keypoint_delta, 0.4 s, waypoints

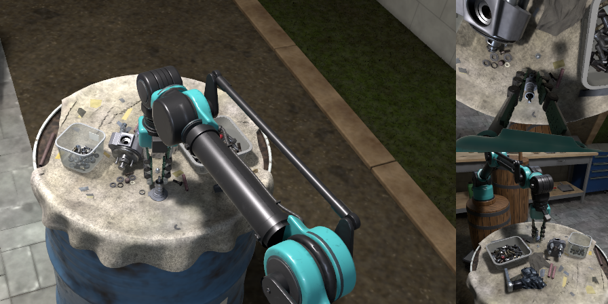R -60 974 926, 0 100 0, 99 0 15, 21. Camera 1009, 7 69 72, 99 -11 0

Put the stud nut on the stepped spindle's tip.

R500509500
